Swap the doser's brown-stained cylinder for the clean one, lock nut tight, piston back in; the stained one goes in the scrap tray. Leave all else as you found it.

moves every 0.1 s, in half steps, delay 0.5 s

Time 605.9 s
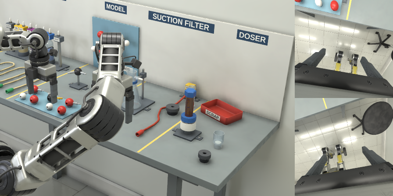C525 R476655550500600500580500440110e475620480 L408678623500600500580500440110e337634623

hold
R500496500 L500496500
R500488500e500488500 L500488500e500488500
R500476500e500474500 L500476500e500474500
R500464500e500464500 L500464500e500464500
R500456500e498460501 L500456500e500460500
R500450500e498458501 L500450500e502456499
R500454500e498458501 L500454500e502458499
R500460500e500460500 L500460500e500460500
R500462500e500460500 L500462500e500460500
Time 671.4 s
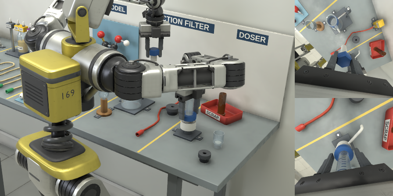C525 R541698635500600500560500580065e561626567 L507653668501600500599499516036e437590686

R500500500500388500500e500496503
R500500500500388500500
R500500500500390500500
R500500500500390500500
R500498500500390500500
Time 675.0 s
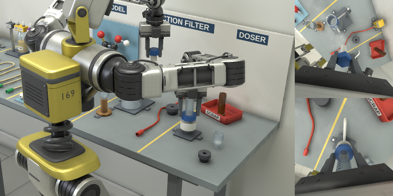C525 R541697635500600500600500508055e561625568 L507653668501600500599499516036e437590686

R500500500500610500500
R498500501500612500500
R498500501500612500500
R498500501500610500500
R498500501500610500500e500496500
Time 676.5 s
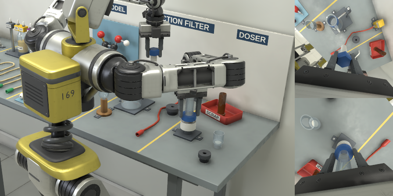C525 R541698634500600500400500497055e561625568 L507653668501600500599499516036e437590686

R501500502500612500500e501498502
R501500502500612500500
R501500502500610500500
R501500502500610500500
R501500502500612500500e501496502
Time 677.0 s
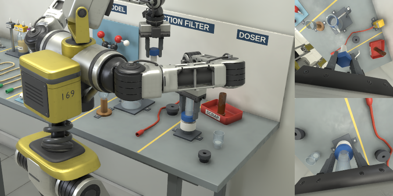C525 R540698634500600500447500585055e561626567 L507653668501600500599499516036e437590686

R501500502500612500500
R501500502500586500500
R501500502500540500500
R500500500500510500500
hold
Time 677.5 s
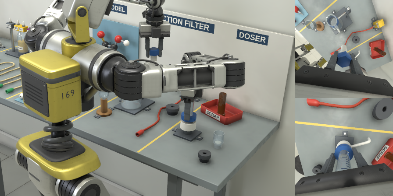C525 R540698635500600500547500588055e561626568 L507653668501600500599499516036e437590686

hold
R500500500500500500510
hold
hold
hold
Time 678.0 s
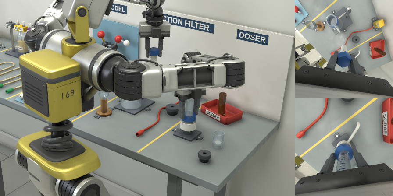C525 R540698635500600500584500555055e561626568 L507653668501600500599499516036e437590686

R500500500500474500500
R500500500500430500500
R500498500500400500500
R502498499500392500500
R502500499500390500500e501494502
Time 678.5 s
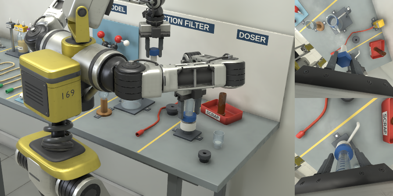C525 R540698635500600500584500555065e561626568 L507653668501600500599499516036e437590686

R500500500500388500500
R498500501500390500500
R500500500500390500500
R500500500500390500500
R500500500500390500500
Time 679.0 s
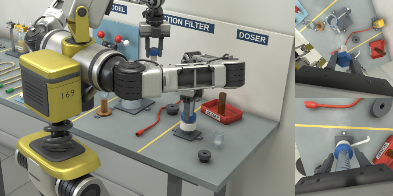C525 R541698635500600500523500597065e561626567 L507653668501600500599499516036e437590686

R500500500500390500500e500494500 Le499500498
R500498500500390500500
R500498500500388500500
R500500500500388500500
R500500500500390500500
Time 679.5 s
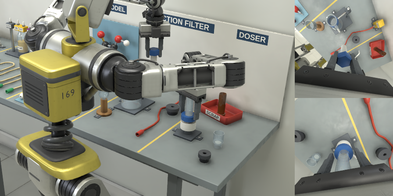C525 R541698635500600500428500569065e561626568 L507653668501600500599499516036e437589686

R500500500501390502500
R500500500501390502500e499494498
R500500500500390500500
R500498500500390500500
R500500500500390500500
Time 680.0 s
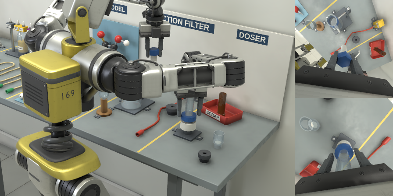C525 R541698635500600500408500462065e561626568 L507653668501600500599499516036e437589686

R500500500500390500500
R500500500500390500500
R500500500500390500500e500496500
R500500500500388500500
R500498500500388500500
